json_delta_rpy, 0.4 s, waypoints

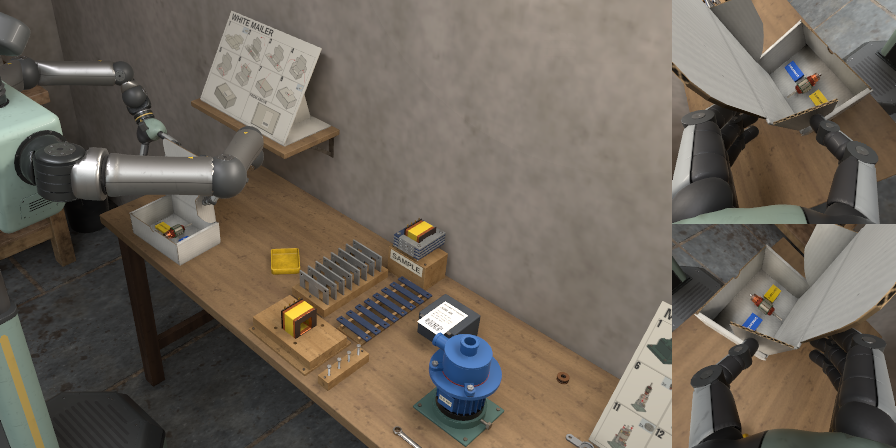R 555 -94 996, -13 69 -72, 74 55 39, 60, tips 0 -40 145, 23 38 146, 0 38 147, -23 38 147. L 552 118 996, -10 -69 -72, -75 53 -39, 60, tips 0 40 145, 23 -38 146, 0 -38 147, -23 -38 146. Base. Camera -506 -1590 2160, 60 55 -58, 69 -73 2

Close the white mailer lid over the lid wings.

{"right": {"position": {"x": -34.8, "y": 22.1, "z": -20.0}, "rotation": {"roll": 0.5, "pitch": -8.4, "yaw": -3.2}, "thumb": {"thumb_x": 0.0, "thumb_y": 1.0, "thumb_z": 0.0}, "index": {"index_x": 0.0, "index_y": 0.1, "index_z": 0.0}, "middle": {"middle_x": 0.0, "middle_y": 0.3, "middle_z": 0.0}, "ring": {"ring_x": 0.0, "ring_y": -0.2, "ring_z": 0.2}}, "left": {"position": {"x": -35.9, "y": -20.3, "z": -20.0}, "rotation": {"roll": -0.4, "pitch": -8.2, "yaw": 3.2}, "thumb": {"thumb_x": 0.0, "thumb_y": -1.1, "thumb_z": 0.0}, "middle": {"middle_x": 0.0, "middle_y": -0.3, "middle_z": 0.0}, "ring": {"ring_x": 0.0, "ring_y": -0.5, "ring_z": 0.0}}, "base": {"forward": 0.2, "left": 0.3, "turn_left": 0.0}}
